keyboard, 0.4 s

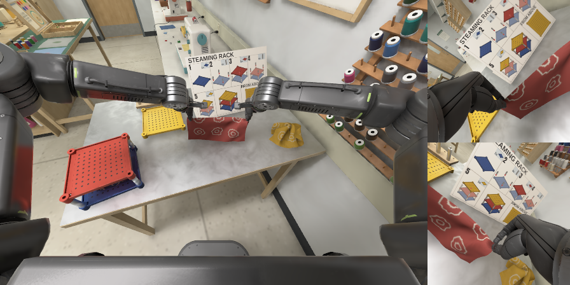R 134 410 443, 0 100 0, 0 0 100, 0, tips 12 34 103, 14 45 104, 6 38 53, -8 36 47, -18 35 43. L -93 410 445, 0 100 0, 0 0 -100, 0, tips 12 -34 105, 14 -45 106, 6 -37 53, -8 -36 47, -18 -35 42. Base. Head 0 52. Camera 565, 0 79 61, 100 0 0

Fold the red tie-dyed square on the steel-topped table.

R> w1 B 9 -23 11.8
